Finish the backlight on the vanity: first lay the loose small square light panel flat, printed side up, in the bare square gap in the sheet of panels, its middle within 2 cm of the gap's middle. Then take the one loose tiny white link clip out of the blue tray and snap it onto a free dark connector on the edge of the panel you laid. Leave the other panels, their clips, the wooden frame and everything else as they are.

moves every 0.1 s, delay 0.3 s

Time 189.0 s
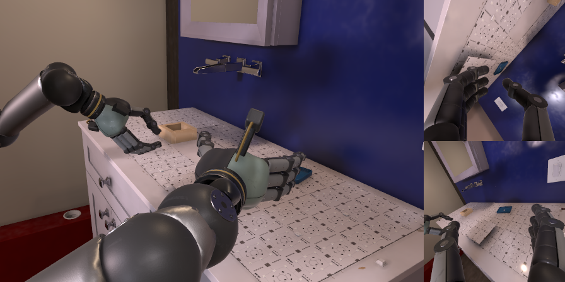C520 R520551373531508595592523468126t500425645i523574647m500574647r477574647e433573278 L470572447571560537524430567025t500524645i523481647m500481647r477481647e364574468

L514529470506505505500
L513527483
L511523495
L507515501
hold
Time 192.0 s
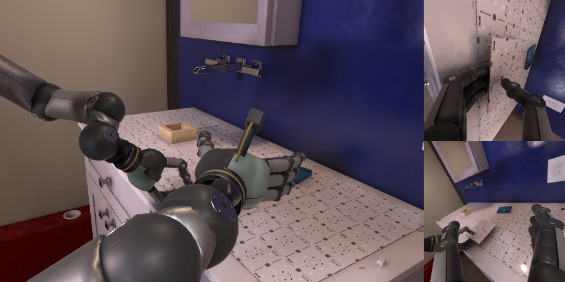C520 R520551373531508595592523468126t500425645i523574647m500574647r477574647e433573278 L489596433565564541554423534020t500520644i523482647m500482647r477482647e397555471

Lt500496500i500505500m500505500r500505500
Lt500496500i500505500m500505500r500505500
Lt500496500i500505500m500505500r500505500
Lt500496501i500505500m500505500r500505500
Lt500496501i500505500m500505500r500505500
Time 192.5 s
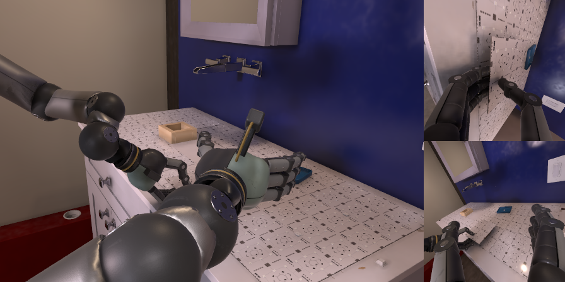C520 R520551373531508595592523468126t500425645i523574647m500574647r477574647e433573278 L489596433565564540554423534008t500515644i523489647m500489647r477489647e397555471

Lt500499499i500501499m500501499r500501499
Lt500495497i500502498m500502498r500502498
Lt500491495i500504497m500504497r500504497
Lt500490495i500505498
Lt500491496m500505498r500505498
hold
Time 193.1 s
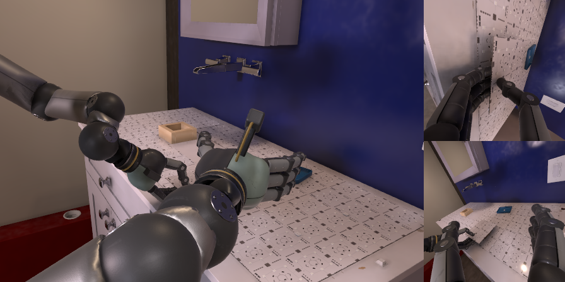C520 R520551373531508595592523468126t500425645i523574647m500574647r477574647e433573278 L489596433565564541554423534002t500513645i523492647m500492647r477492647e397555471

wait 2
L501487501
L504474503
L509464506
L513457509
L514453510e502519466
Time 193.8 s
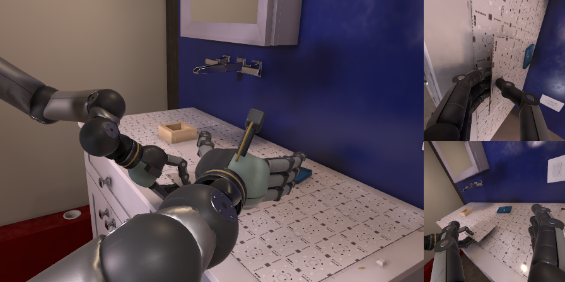C520 R520551373531508595592523468126t500425645i523574647m500574647r477574647e433573278 L490591433565564540555423534000t500511644i523494646m500494646r477494646e395560468

L513453513
L508462526
L503474539
L499487549
L497496553
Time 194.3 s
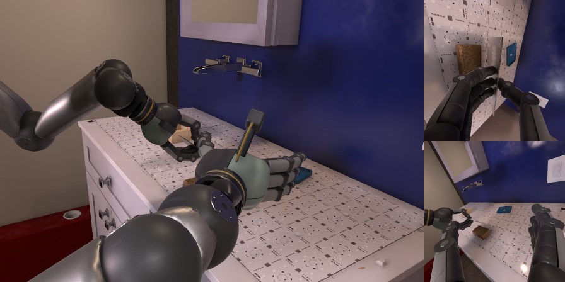C520 R520551373531508595592523468126t500425645i523574647m500574647r477574647e433573278 L497570439565565540555424534000t500511644i523494646m500494645r477494645e396569452

L496500553
L496501552e481488539
L496501552500499500500e480486539
L496500551e481482539
L496500552e480479539
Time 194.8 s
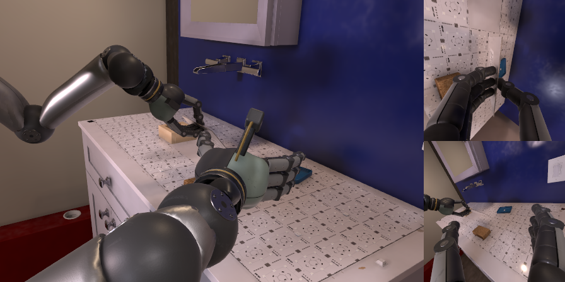C520 R520551373531508595592523468126t500425645i523574647m500574647r477574647e433573278 L496566466565564540555423534000t500511644i523494646m500494645r477494645e391567461

L496501552m500503500r500502500e479480534
L496501553e480481530
L496503551e482483525
L496510545e482487519
L497518537t500491496i500504499r500504499e482491513
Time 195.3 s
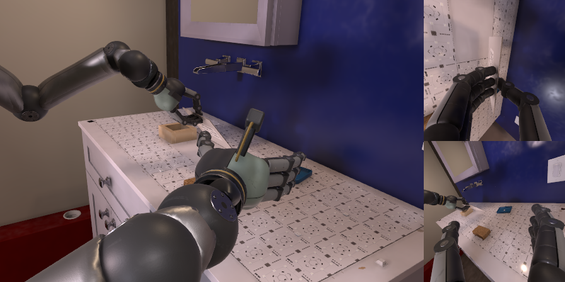C520 R520551373531508595592523468126t500425645i523574647m500574647r477574647e433573278 L494567495565564541554424535000t500511644i523494646m500494646r477494646e380559480

L497525523e485497507
L497527509e488502503
L493522498499501501500e493504499
L489515494498500503500
L488514493498500505500
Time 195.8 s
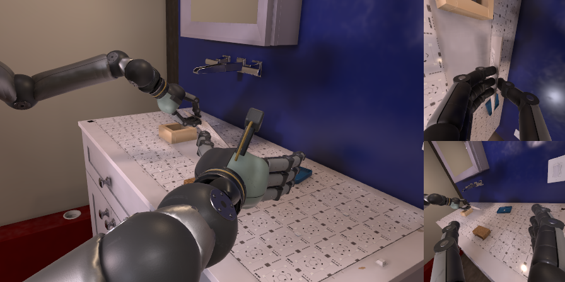C520 R519551373531508595592523468126t500425645i523574647m500574647r477574647e433573278 L493577514565564541554424535000t500510644i523494646m500494646r477494646e371553489

L488516493497500506500
L490515494496500506500t500491496i500505498m500504498
L492513495497500505500
L494510497498500504500
L496506498498500503500
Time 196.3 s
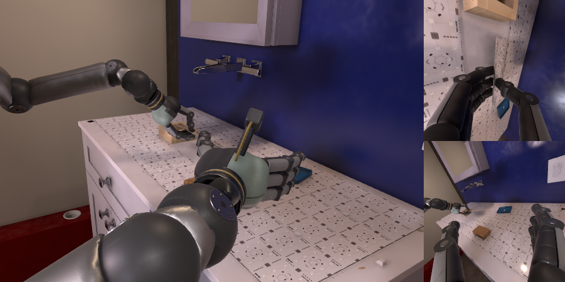C520 R519551373531508595592523468126t500425645i523574647m500574647r477574647e433573278 L488586512560571537560430538000t500510644i523494646m500494646r477494646e368555488

hold
L499499500500500501500
hold
L499499500
hold
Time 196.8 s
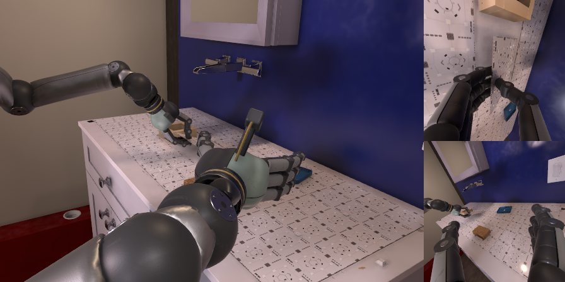C520 R519551373531508595592523468126t500425645i523574647m500574647r477574647e433573278 L486591510556575535564434540000t500509643i523494647m500494646r477494647e370556486

L500501500499501502500
L502503500498502503500
L503507500498502504500
L501510499498501504500t500492497i500507497m500506498r500505498
L500509499498500504500
L499507499498500503500
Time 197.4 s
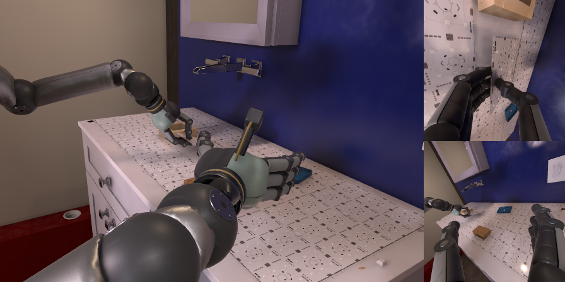C520 R519551373531508595592523468126t500425645i523574647m500574647r477574647e433573278 L487591511554577533566436540000t500509643i523493647m500494647r477494647e372556486

L499505499498500502500
hold
L499500500500500501500
L499500500
hold
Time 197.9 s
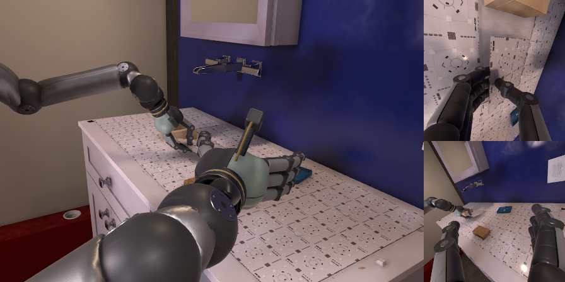C520 R519551373531508595592523468126t500425645i523574647m500574647r477574647e433573278 L487596510550581529570442542000t500509643i523493647m500493647r477493647e376555485

Lt500493497m500507496r500507496
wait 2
L499500500498500503500t500497499i500504498m500504499r500504499
L499500501497500505500t500500501i500501500m500500501r500500501
L500500501496500507500t500501500i500499500
L500501500496500508500m500500499r500500499
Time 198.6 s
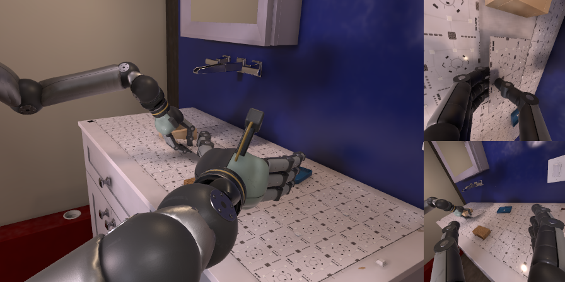C520 R520551373531508595592523468126t500425645i523574647m500574647r477574647e433573278 L487597510550582530570442542000t500509643i523493647m500493647r477493647e376555485

L500500501496499509500t500502500i500500499m500500499r500500499
L500501500495500509500
L499501500495500509500t500506501i500498498m500497498r500497498
L498501500495500509500t500512502i500492497m500492497r500492497
L498499499496500507500t500518502i500489497m500488497r500488497
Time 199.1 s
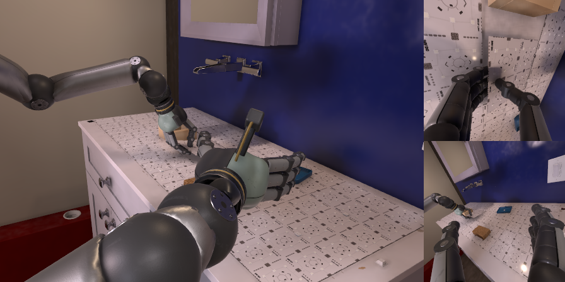C520 R520551373531508595592523468126t500425645i523574647m500574647r477574647e433573278 L487597510539589524576454546003t500510643i523488649m500489648r477489648e386551484

L498496498498500505500t500523501i500485497m500485497r500485497
L500490497499500502500t500517501i500488500m500488500r500488500e507480508
L499489500t500506500i500494501m500494501r500494501e500471518
L502493506500500499500t500499500i500499501m500499501e500477514
L509498508501500497500t500496500m500501501r500501501
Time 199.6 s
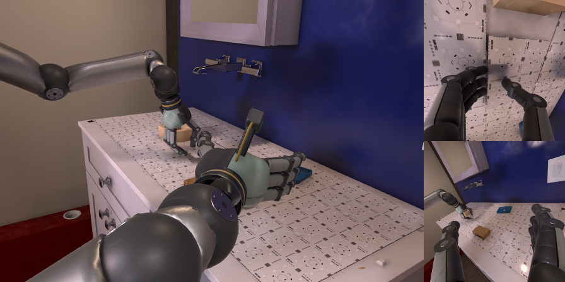C520 R520551373531508595592523468126t500425645i523574647m500574647r477574647e433573278 L487597509527595516582468548037t500529645i523475645m500475645r477475645e396541484

L513502508502500496500
L513506508502500496500
L508508505
L502507501501500499500
L500504500
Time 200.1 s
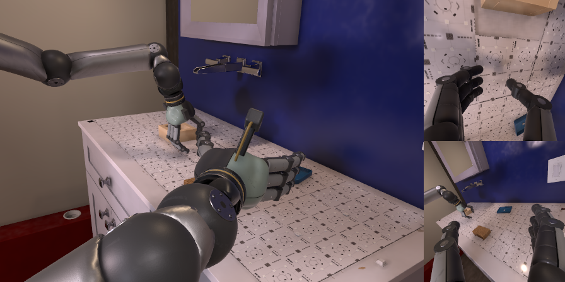C520 R519551373531508595592523468126t500425645i523574647m500574647r477574647e433573278 L491595512530594518580465548041t500531645i523471646m500472647r477472647e396536488

L501502500
L502502501r500499500
L502501501
L501499500
L500497499
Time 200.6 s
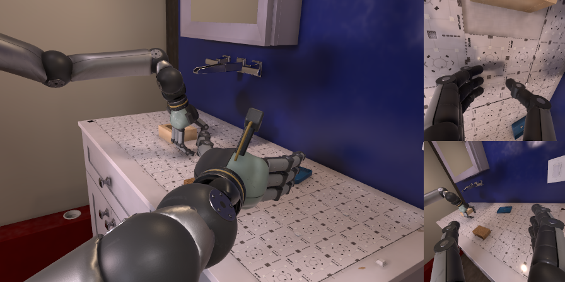C520 R519551373531508595592523468126t500425645i523574647m500574647r477574647e433573278 L494598514532593519580462547040t500530645i523472646m500472646r477473646e397536487

L499489499500500501500
L499481499499500501500
L497476498499500501500
L495476497499500502500
L493478497
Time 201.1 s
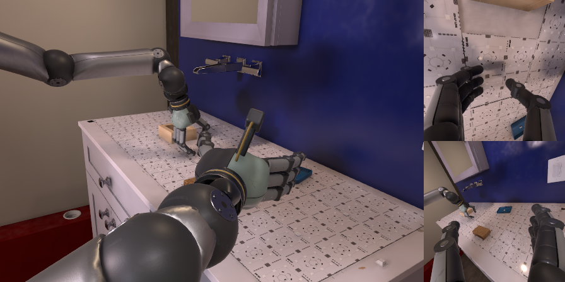C520 R520551373531508595592523468126t500425645i523574647m500574647r477574647e433573278 L495596514531593519580463548040t500530645i523472646m500472647r477472646e399533487

L492482496
L493489498
hold
hold
hold
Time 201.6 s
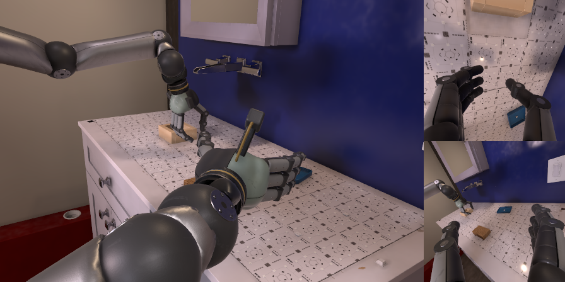C520 R520551373531508595592523468126t500425645i523574647m500574647r477574647e433573278 L492585512530594518581465548040t500530645i523472646m500472647r477472646e400530488

hold
hold
L499499499
L499499498
hold
hold
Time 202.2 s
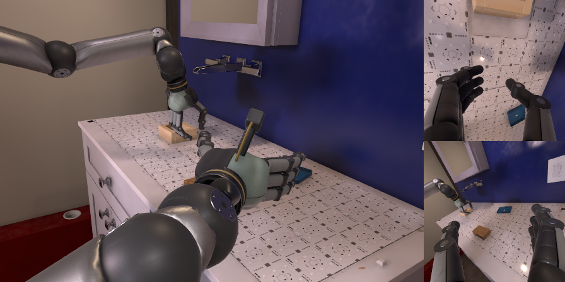C520 R520551373531508595592523468126t500425645i523574647m500574647r477574647e433573278 L492585512529594518581466548040t500530645i523472646m500472647r477472646e400529488

hold
Ri500502499r500502499
Ri500510496r500510496
Ri500517491r500517491
Ri500516492r500516492
Ri500516490r500516490
Ri500513491r500513491
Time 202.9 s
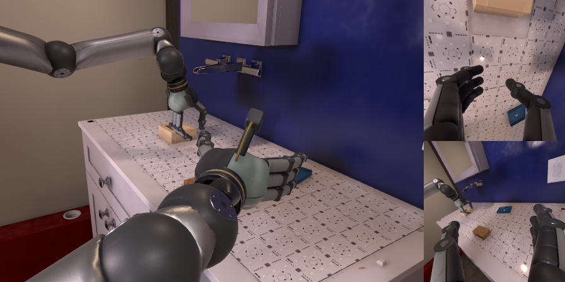C520 R520551373531508595592523468126t500425645i523582643m500574647r477582643e433573278 L492585512529594518581466548040t500530645i523472646m500472647r477472646e400530488

hold
Ri500505496r500505496
Ri500504496r500504496
R501499507499501500500t500504500i500503497m500497500r500503497 L496493500500500499500e495493506
R506498519497502500500t500507500m500493500 L491481501501500497500e486484516
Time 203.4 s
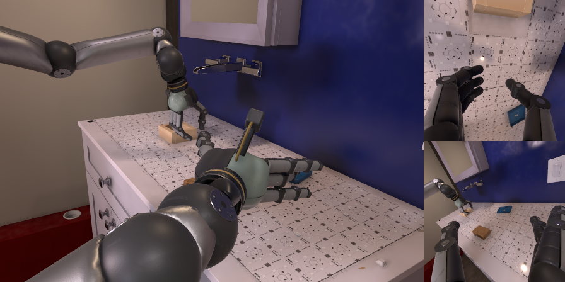C520 R520551373531508595592523468126t500424645i523599632m500574647r477599632e433573278 L492585512529594518581466548040t500530645i523472646m500472647r477472646e400530488

R511495532495503501500t500510500m500490500 L484470502503501494500e474479525
R515494542492504501500t500510500m500490500 L478465502503502493500e466479527
R518494548490506501500t500509500m500490500 L473462502503502492500e459479527
R519494550489507502500t500508500m500490500 L469461503504502490500e452478526
R519494552488507502500t500506499m500489499 L465462503505503489500e445476524
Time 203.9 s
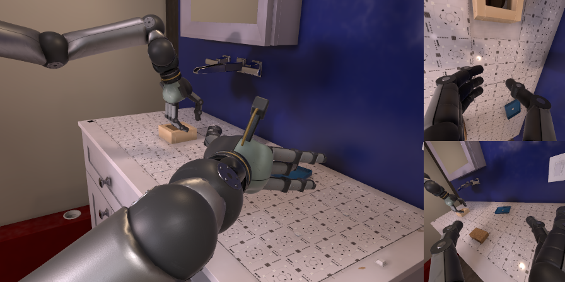C520 R524550383534514593591522464115t500433645i523603629m500565647r477603629e439574281 L488575512535591521579459546040t500530645i523472646m500472647r477472646e393524494

R519494553487508502500t500506499m500489499 L463464504505503489500e441473520
R519494554486508502500t500506499m500489499 L460467504505503488500e439478513
R519494552486508502500t500507500m500489495 L459472504505503488500e436488507
R521493552486508502500t500508500m500489490 L458473505505503488500e434493501
R521493553486509502500t500509500m500489487e523477573 L457473506505503488500e432494495
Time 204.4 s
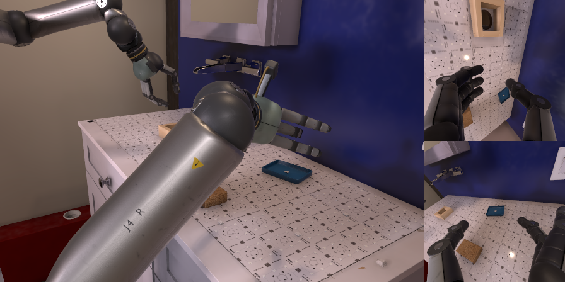C520 R536548414546537581584513447086t500444645i523603629m500547646r477603629e468567307 L468554514555579528570438537040t500530645i523472646m500472647r477472646e358509508

R520493553487509502500t500509497m500490489e511479579 L457473505505503488500
R518495554487508502500t500509493m500490493e511471569 L457474505505503488500
R519495553487507502500t500509491m500490497e515458555 L458474505505502488500
R520495551488507502500t500509488m500494499e515449549 L458473504505502489500
R520495548490507501500t500510489m500495500 L460474503505502490500
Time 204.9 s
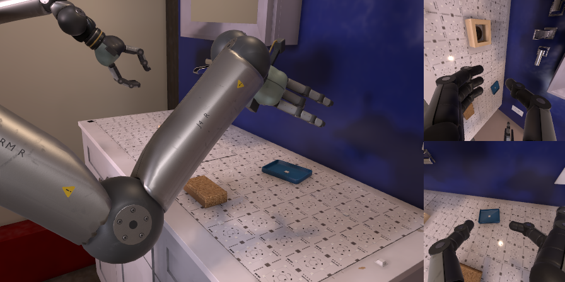C520 R546546441554555564575502434060t500454644i523603629m500531632r477603629e478557337 L448541517571563532557423527040t500530645i523472646m500472647r477472646e327505506

R519495545491506501500t500510492m500495500 L462476504504502491500
R516496538493505500500t500508496m500495500 L467479504503502493500e461485466
R511497529495503500500t500507499 L475484503502502495500
R507498517498502500500t500506501 L485489501501501497500
R503499506500501500500t500506501 L494495500
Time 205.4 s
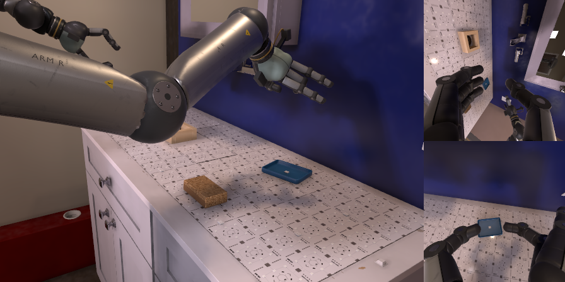C520 R556544468559568544567489427035t500469629i523603629m500522631r477603629e483530365 L426527519582546534543411518040t500530645i523472646m500472647r477472646e294491487

R501501499 L499498498
Rt500504500
Rt500501499i500499501m500496498r500499501
Rt500500499i500500501m500500501r500500501
Rm500499500
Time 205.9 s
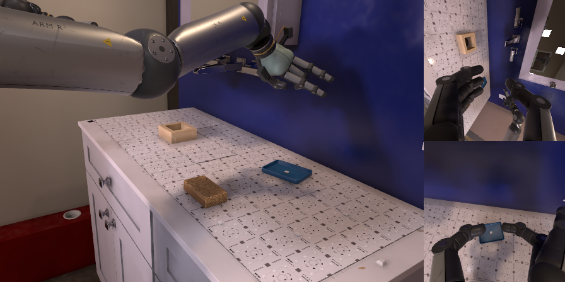C520 R559544474560570540565487425024t500477629i523603629m500519630r477603629e480517375 L421524520584543534539410516040t500530645i523472646m500472647r477472646e286488479

R497498497t500501501m500502501
hold
Ri500501499r500501499
Rt500501500
hold
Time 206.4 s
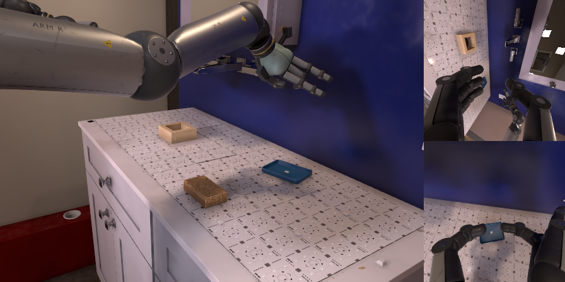C520 R558543474560569540565487425023t500478629i523601630m500518631r477601630e480518375 L420524520584543534539410516040t500530645i523472646m500472647r477472646e286488479

L499499499
R499501498 L499501499
R499505498e499502502 L499505498e501506502
R499510498e500507502 L500510498e501513502
R499515498e500514502 L500515498e502518502
R500519498e499519502 L500519499e501522502
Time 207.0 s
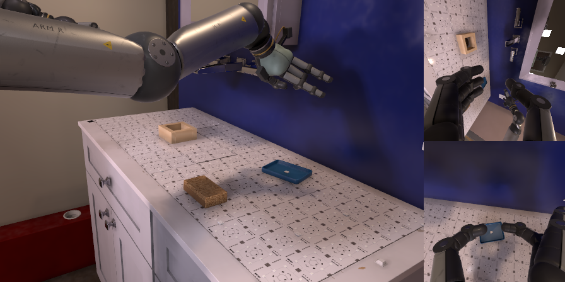C520 R558544474560569540565487425023t500479629i523601630m500519631r477601630e480519375 L420525520584543534540410516040t500530645i523472646m500472647r477472646e286489479

R499523498e499521502 L500522499e501523502
R499527498e499523501 L499526498e501523502
R499524498e499521501 L499524498e501522502
R499520498e499519502 L499521498e501521502
R499519498e499518502 L500519498e502520502
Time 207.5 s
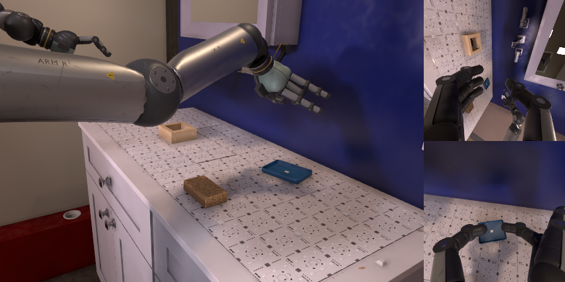C520 R558555474560569540565487425023t500479629i523601630m500519631r477601630e480527375 L421535520584543534539410516040t500530645i523472646m500472647r477472646e286498479

R499520498e499519502 L500520498e502522502
R500520498e499519502 L500520499e501523502
R499521498e499520502 L499520499e501523502
R499519498e499518502 L499519499e501521501
R499518498e499518502 L499518498e501521501
